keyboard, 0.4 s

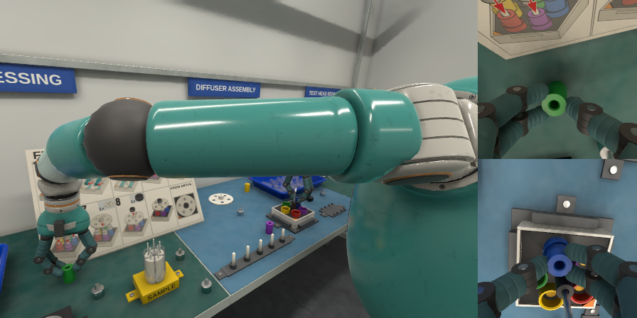R 227 362 771, 4 100 -6, 75 -7 -66, 13, tips 0 -16 145, 12 15 146, -12 14 146. L -360 396 436, -7 100 -1, 93 7 37, 13, tips 0 15 145, 12 -16 147, -12 -15 146. Base. Camera 436, 1 28 96, 100 -5 0

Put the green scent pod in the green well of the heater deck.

R> x13 thumb 0 -10 4 index 0 7 2 middle 0 7 3 L> d5 r13 w3 x13 thumb 0 -1 -1 index 0 1 -1 middle 0 1 0
